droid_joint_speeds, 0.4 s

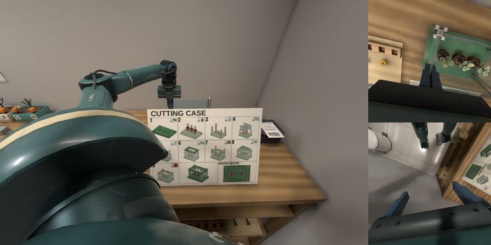R joints 131 39 -94 114 -52 97 -104, 329 -125 383, 0 0 -100, 0 100 0, 110. L joints 65 81 -65 70 -94 89 43, 405 611 139, 0 0 -100, 81 -58 0, 2. Torso joints 481. Base. Head 53 38. Camera 82 69 540, 47 62 -62, 80 -61 0

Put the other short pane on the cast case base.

[0.00, -0.01, 0.00, 0.00, 0.00, 0.00, 0.00, 0.00, -0.05, -0.01, -0.02, -0.02, 0.01, -0.07, -0.01, 1.00, 0.000, 0.000, 0.000, 0.000, 0.00, 0.00]
